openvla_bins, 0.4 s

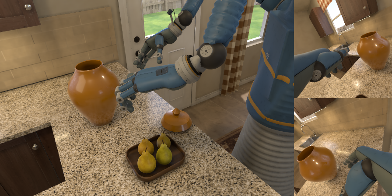R 5 -205 1167, -33 91 -24, -68 -5 73, 154, tips 26 -17 196, 37 167 198, 7 168 200, -22 168 194. L -6 30 787, -19 72 67, 98 20 6, 0, tips 106 -152 127, 41 -130 168, 8 -136 178, -24 -126 169. Camera 756, -7 -84 -54

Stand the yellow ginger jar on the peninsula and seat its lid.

118 139 128 71 147 152 255 128 128 128 128 128 128 128 128 128 128 128 128 92 101 163 122 117 113 0 128 128 128 128 128 128 128 128 128 128 128 128
